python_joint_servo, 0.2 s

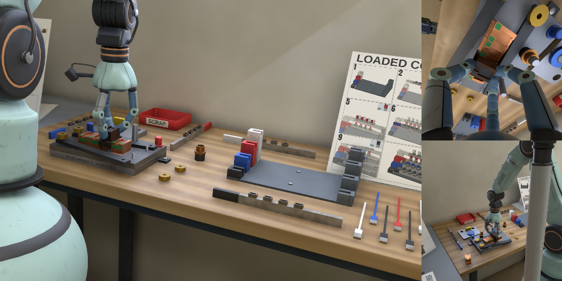R joints -8 18 126 -2 29 10, 369 53 73, 1 0 -100, 100 0 1, 27, tips 0 -39 149, 13 7 146, -8 7 146. Torso joints 286. Base. Camera -483 -500 381, 89 34 -31, 37 -92 7
arm.servo_j([-0.137, 0.306, 2.197, -0.033, 0.507, 0.169])
arm.gripper.move(0.027)
arm.move_thumb(0.000, -0.039, 0.149)
arm.move_index(0.013, 0.007, 0.146)
arm.move_middle(-0.008, 0.007, 0.146)
torso.move(0.286)
base.move(0.000, 0.000, 0.000)

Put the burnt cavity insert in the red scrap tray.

arm.servo_j([-0.137, 0.268, 2.187, -0.030, 0.556, 0.164])
arm.gripper.move(0.012)
arm.move_thumb(0.000, -0.019, 0.145)
arm.move_index(0.015, -0.003, 0.144)
arm.move_middle(-0.007, -0.005, 0.141)
